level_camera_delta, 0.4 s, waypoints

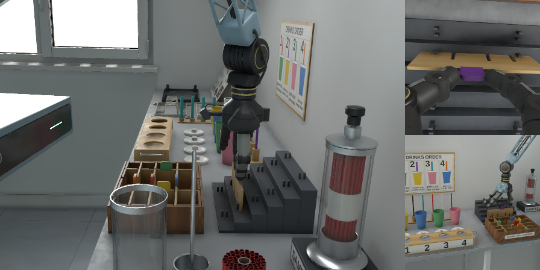R 102 369 1001, 0 100 4, -5 -4 100, 29, tips 0 -28 176, 30 122 159, 0 25 178, -30 124 157. Camera 1323, 1 28 96, 100 -3 0

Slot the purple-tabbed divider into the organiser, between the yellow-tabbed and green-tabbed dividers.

R499498500500500500482t500517494i500494506m500473489r500492507
